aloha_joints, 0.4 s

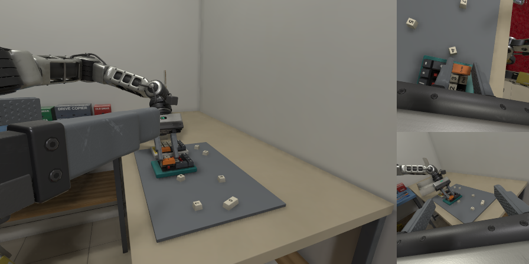R joints 16 19 16 138 -92 80 -20, 374 -127 265, 44 89 -7, 90 -45 0, 110. L joints 103 76 -116 107 -59 52 -59, 424 261 68, 16 -59 -79, -96 -27 0, 34. Torso joints 337. Camera 449 -287 299, 10 95 -28, 99 -10 2
[1.804, 1.329, -2.030, 1.869, -1.023, 0.912, -1.025, 0.31, 0.278, 0.324, 0.277, 2.404, -1.608, 1.395, -0.356, 1.00, 0.337]

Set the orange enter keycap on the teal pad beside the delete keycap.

[1.787, 1.326, -2.033, 1.862, -1.024, 0.897, -1.038, 0.29, 0.278, 0.324, 0.277, 2.404, -1.608, 1.395, -0.356, 1.00, 0.337]
